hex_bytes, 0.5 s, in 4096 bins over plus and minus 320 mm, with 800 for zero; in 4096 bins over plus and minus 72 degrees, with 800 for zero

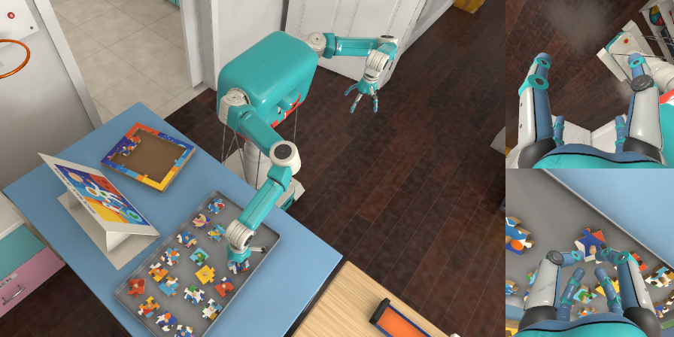R 6 1212 461, 0 100 1, -75 0 -66, 26, tips 0 -20 123, 20 0 123, 0 20 123, -20 0 123. L 517 1066 1120, 0 100 0, -64 0 -76, 126, tips 0 73 123, 73 0 123, 0 -73 123, -73 0 123. Base. Camera 1277, 4 82 58, 100 -5 0

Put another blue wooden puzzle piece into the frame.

8278038108048057E9CA0800800800800800800800800800800800800800800800800800800000800800800800800800800800800800800800800800800
